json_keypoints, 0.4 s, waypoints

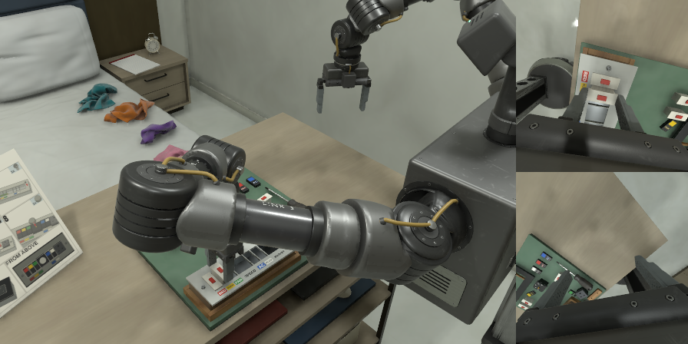R 510 -189 251, 0 0 -100, -62 -78 0, 110. L 418 347 92, 0 0 -100, 100 -7 0, 49. Base. Camera -124 779 848, 57 -58 -59, -71 -70 0
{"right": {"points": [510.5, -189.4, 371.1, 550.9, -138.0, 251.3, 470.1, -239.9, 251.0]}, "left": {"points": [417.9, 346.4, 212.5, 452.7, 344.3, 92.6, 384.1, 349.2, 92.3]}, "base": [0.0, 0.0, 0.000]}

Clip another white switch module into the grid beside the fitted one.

{"right": {"points": [510.5, -189.9, 371.0, 550.9, -138.5, 251.2, 470.1, -240.3, 250.9]}, "left": {"points": [417.7, 346.6, 197.5, 447.6, 344.6, 77.6, 388.7, 348.9, 77.5]}, "base": [-0.1, 0.0, 0.000]}
